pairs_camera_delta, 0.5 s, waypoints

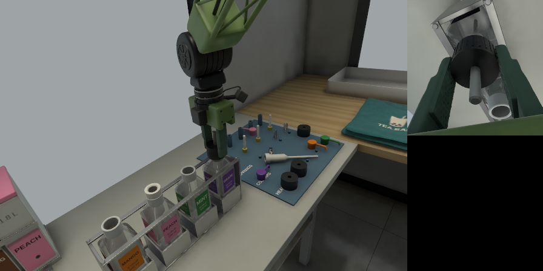R 31 39 603, 12 86 49, 59 33 -74, 45. Base. Camera 500, -13 -86 -49

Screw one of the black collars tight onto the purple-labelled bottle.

position x=+1 y=+0 z=-1 rotation rx=+5.9 ry=+40.2 rz=+22.7 grip=-5 | base forward=+0 left=-1 turn_left=+0.0
